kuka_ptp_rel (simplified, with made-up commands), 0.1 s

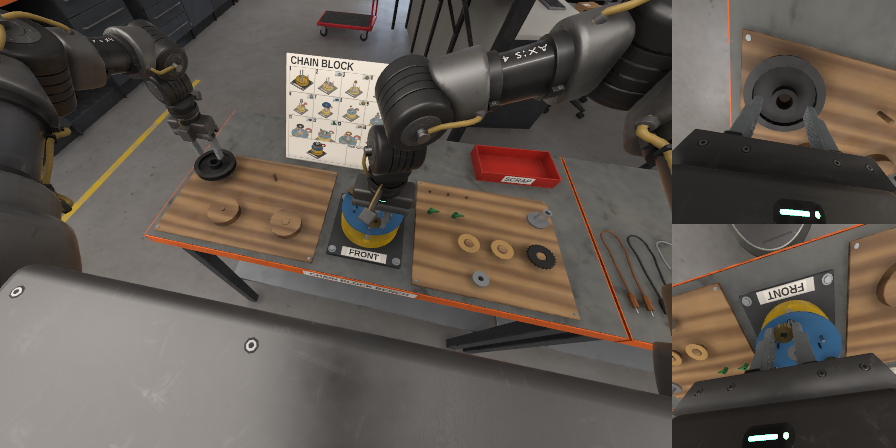R joints 106 2 -106 113 -69 9 -157, 415 -19 131, 0 0 -100, 5 100 0, 24. L joints 100 41 -128 59 -67 22 -72, 599 507 74, 0 0 -100, -3 -100 0, 58. Torso joints 796. Base. Camera 117 14 588, 51 10 -86, 19 -98 0

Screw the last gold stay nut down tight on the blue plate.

R: PTP_REL {A1 -0.08, A2 -0.25, A3 -0.03, A4 -0.38, A5 -0.01, A6 0.03, A7 -0.12}
R: GRIP(14.3)
L: PTP_REL {A1 -0.04, A2 0.00, A3 -0.02, A4 -0.08, A5 0.03, A6 0.05, A7 -0.06}
